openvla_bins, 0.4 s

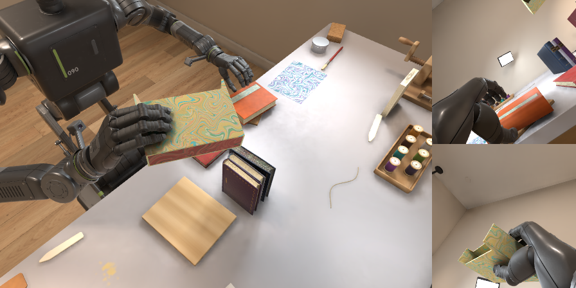R -91 -38 525, 96 -20 19, 6 -50 -87, 33, tips 14 21 124, 20 69 126, 4 69 125, -12 69 122, -28 69 109. L 81 -206 1076, 49 86 11, -38 10 92, 63, tips 15 -7 124, 21 -85 125, 4 -85 125, -12 -85 122, -28 -88 109. Camera 1608, 0 -61 -80

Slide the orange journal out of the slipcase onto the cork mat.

128 128 128 128 128 128 47 128 128 128 128 128 128 128 128 128 128 128 128 128 128 128 125 107 106 128 128 128 166 128 128 128 128 128 128 128 128 128 128 128 128 128 128 128
